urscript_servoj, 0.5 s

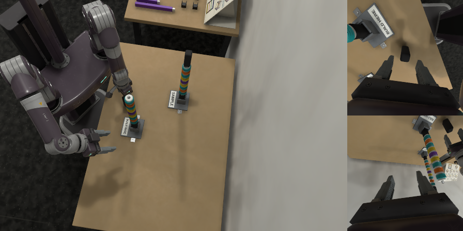R joints 21 10 -1 112 -129 -64 71, 451 -170 383, 33 62 -71, -88 47 0, 60. L joints -25 1 37 130 0 13 104, 256 97 129, -1 0 -100, -98 20 1, 60. Torso joints 622. Base. Camera 845 -329 1568, -21 32 -93, 78 63 4
servoj([0.3619, 0.1785, -0.0099, 1.9478, -2.2433, -1.1105, 1.2432]) # right
rq_move(94) # right
servoj([-0.4367, 0.0100, 0.6428, 2.2718, -0.0012, 0.2257, 1.8077]) # left
rq_move(93) # left
set_torso([0.622])
set_base([0.000, 0.000, 0.0000])

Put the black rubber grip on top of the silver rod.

servoj([-0.4404, 0.0647, 0.6920, 2.2424, 0.0007, 0.1522, 1.8175]) # left
set_base([0.000, 0.000, -0.0002])
